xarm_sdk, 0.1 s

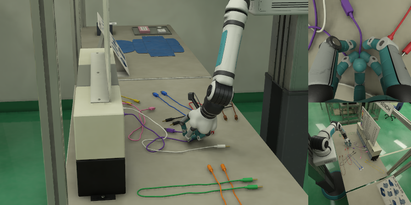R 421 404 14, 24 -51 -83, -81 36 -45, 20, tips 0 -25 147, 23 -8 147, 5 7 143, 13 -17 93, -8 -3 143. Base. Camera 746 1906 716, -12 -93 -35, -99 12 0
arm.set_servo_cartesian([421.4, 404.0, 13.9, -151.2, -19.2, -124.1])
arm.set_gripper_position(108)
arm.move_thumb(0.0, -24.7, 146.8)
arm.move_index(22.9, -7.7, 146.7)
arm.move_middle(4.7, 6.6, 143.1)
arm.move_ring(12.7, -17.1, 93.5)
arm.move_little(-8.1, -2.7, 143.2)
base.move(0.0, 0.0, 0.0)

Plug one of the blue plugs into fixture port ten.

arm.set_servo_cartesian([421.5, 404.1, 14.1, -151.3, -19.2, -124.1])
arm.set_gripper_position(134)
arm.move_index(22.8, -7.7, 146.7)
arm.move_middle(9.7, 14.6, 146.1)
arm.move_ring(12.5, -17.3, 93.7)
arm.move_little(-18.1, -5.7, 146.2)
base.move(0.0, 0.2, 0.0)
